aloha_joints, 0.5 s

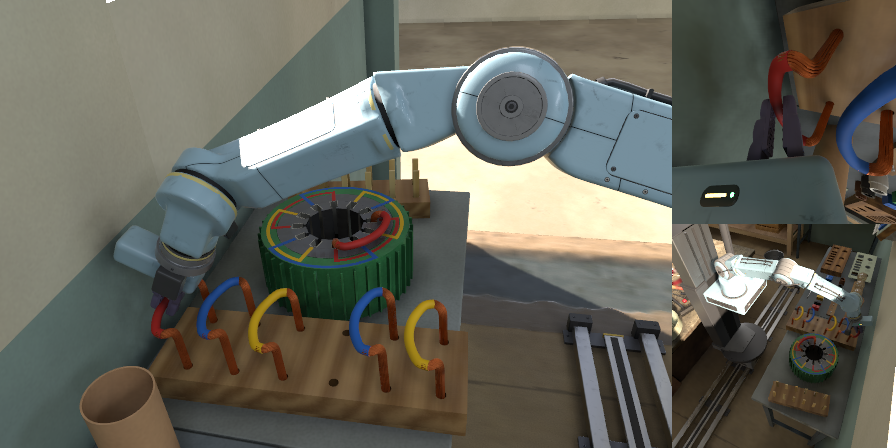R joints 12 69 27 47 -45 48 -91, 847 -28 103, 46 1 -89, -89 -2 -46, 10. Torso joints 536. Base. Camera 475 436 561, 24 -80 -55, -97 -23 -8
[0.204, 1.201, 0.463, 0.828, -0.784, 0.841, -1.596, 0.14, 0.536, 0.000, 0.000, 0.000]

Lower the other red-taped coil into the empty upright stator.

[0.242, 1.079, 0.515, 0.804, -0.824, 1.019, -1.651, 0.00, 0.536, 0.000, 0.000, 0.000]
